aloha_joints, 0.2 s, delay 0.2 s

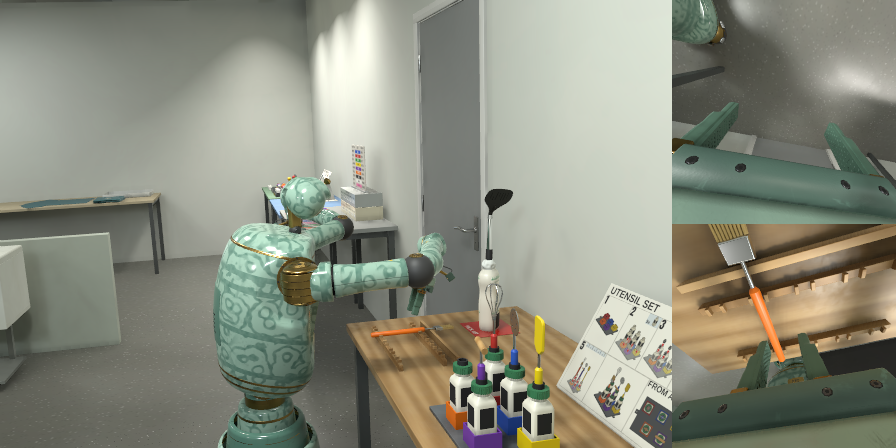R joints 107 11 -90 80 -112 122 29, 484 -18 909, -32 -1 -95, 0 -100 1, 36. L joints 109 34 75 94 40 128 5, 196 677 964, 0 0 -100, 0 100 0, 110. Torso joints 207. Base. Camera -64 -1811 1502, 17 97 -16, 98 -18 -5
[1.895, 0.594, 1.309, 1.645, 0.697, 2.230, 0.091, 1.00, 1.871, 0.199, -1.569, 1.401, -1.952, 2.125, 0.503, 0.33, 0.207, 0.000, 0.000, 0.000]

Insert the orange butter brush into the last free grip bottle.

[1.896, 0.595, 1.310, 1.643, 0.696, 2.231, 0.091, 1.00, 1.804, 0.075, -1.612, 1.177, -1.916, 2.125, 0.397, 0.33, 0.207, 0.000, 0.000, 0.000]
